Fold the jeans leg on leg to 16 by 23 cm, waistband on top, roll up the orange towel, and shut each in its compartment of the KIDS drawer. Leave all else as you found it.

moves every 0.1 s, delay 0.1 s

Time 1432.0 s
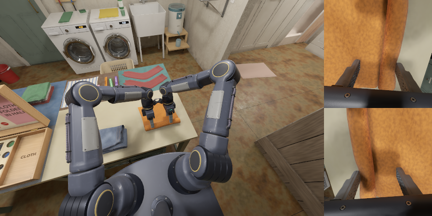C556 R511684354510593465474536589067e560581345 L481684344511593464526463411065e430584320 E484556

hold
R500501498499500500500
hold
hold
hold
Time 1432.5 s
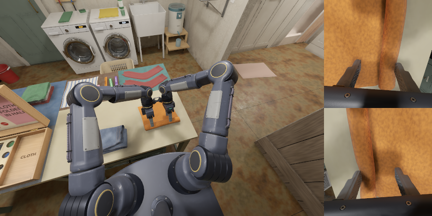C556 R511684354511592463474538589061e559583346 L481684345511592462526461412060e430585320 E484556

hold
hold
R500501501495500498490 L499502500494500498490
R499500503491500497490 L498501502490500497490
R499501502492500498490 L499500502492500498500
L499502500
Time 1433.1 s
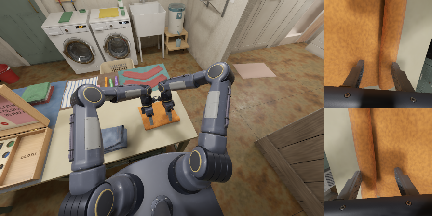C556 R511683356513589457475545586057e558585347 L480684346513588455525453415050e430589321 E484556

L500502499500500500503
hold
hold
hold
R500501498499500500503
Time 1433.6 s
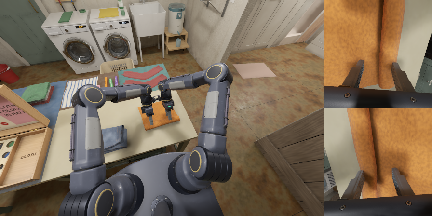C556 R511684356513589455475547585051e557586348 L480684346513588454525452416052e430591322 E484556

hold
hold
R500502501495500499490 L499503502496501499490
R499502503491500498500 L498503505493501498500
L498503504495500498500
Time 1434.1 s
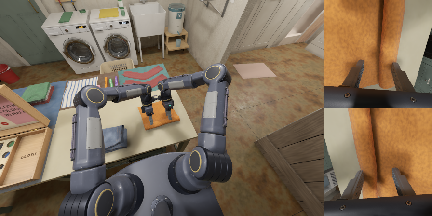C556 R511683356514586451476551583051e556588349 L480683347514586451524449417051e430592323 E484556

R500502499497500499500
hold
hold
hold
hold
R499503501497500498490 L500503498494500499493
